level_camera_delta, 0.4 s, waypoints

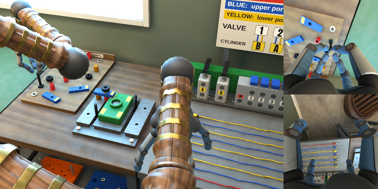R 71 729 660, 0 100 0, -34 0 94, 195, tips 0 -110 179, 109 0 179, 0 109 179, -109 0 179. L -505 826 1294, 0 100 1, -81 0 -59, 26, tips 0 22 179, 23 0 179, -1 -23 178, -23 0 179. Base. Camera 952, -2 61 79, 100 3 0

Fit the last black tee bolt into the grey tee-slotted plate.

R500500500500500500500 L500533500499500500500t500499500i500500500m500500500r500500500 B500500500
